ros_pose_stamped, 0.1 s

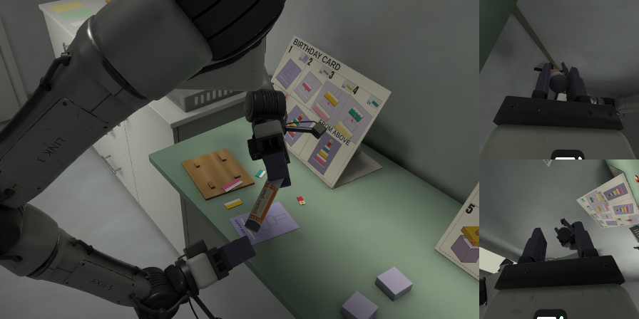R 60 -107 196, 83 55 9, -28 55 -79, 50. L 127 22 262, 18 -91 -37, -22 -40 89, 29. Base. Camera 82 -643 825, -4 79 -62, 100 5 0
right_pose: {position: {x: 0.0595, y: -0.1068, z: 0.1959}, orientation: {x: -0.462, y: 0.494, z: -0.120, w: 0.727}}
right_gripper: {position: 0.0499}
left_pose: {position: {x: 0.1273, y: 0.0217, z: 0.2619}, orientation: {x: 0.827, y: -0.042, z: 0.136, w: 0.544}}
left_gripper: {position: 0.0289}
base: {forward: 0.0000, left: 0.0000, turn_left: 0.000}

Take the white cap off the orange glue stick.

right_pose: {position: {x: 0.0601, y: -0.1066, z: 0.1959}, orientation: {x: -0.461, y: 0.494, z: -0.120, w: 0.727}}
left_pose: {position: {x: 0.1245, y: 0.0187, z: 0.2657}, orientation: {x: 0.821, y: -0.030, z: 0.128, w: 0.555}}
left_gripper: {position: 0.0014}
base: {forward: 0.0001, left: -0.0001, turn_left: 0.000}
